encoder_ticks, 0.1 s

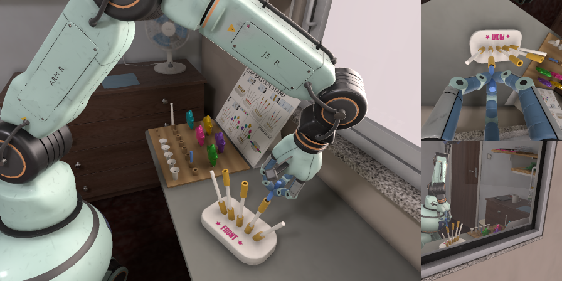R joints 59 30 86 19 73 -119, 288 -401 243, 6 27 -96, 62 75 25, 5, tips 0 -9 147, 9 5 147, -10 5 146. Torso joints 258. Base. Camera -148 -546 652, 66 51 -56, 62 -78 3
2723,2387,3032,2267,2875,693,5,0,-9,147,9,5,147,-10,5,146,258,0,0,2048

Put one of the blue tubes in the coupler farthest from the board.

2722,2388,3040,2270,2865,689,0,0,-1,143,-3,-2,140,1,0,140,258,0,0,2048
